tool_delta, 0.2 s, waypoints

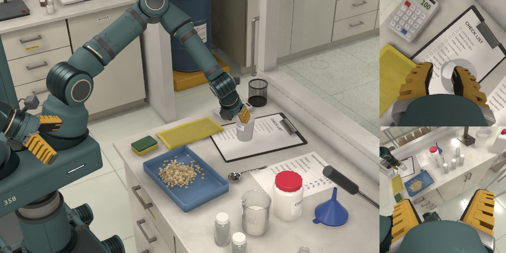R -345 736 1010, 79 60 11, 10 4 -99, 87. L 124 1044 1546, 28 89 36, 85 -5 -53, 38. Camera 1127, -2 57 82, 100 4 0

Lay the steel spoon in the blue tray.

R500500500 L510504474499500502499
